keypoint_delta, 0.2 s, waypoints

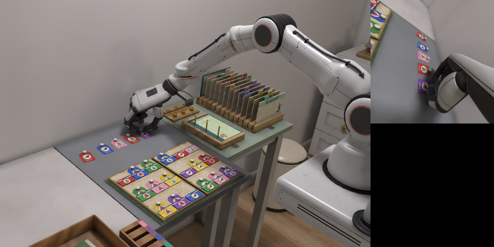R -91 819 1409, -14 98 13, -95 -10 -29, 3, tips 24 49 155, 26 85 157, 9 62 105, -14 57 94, -31 55 85. Base. Camera 825, 5 48 88, 100 -9 0

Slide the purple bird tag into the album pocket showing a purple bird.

R500503500496499500504500503t500500500i500499500m500500500r500500499l500500500 B499500500
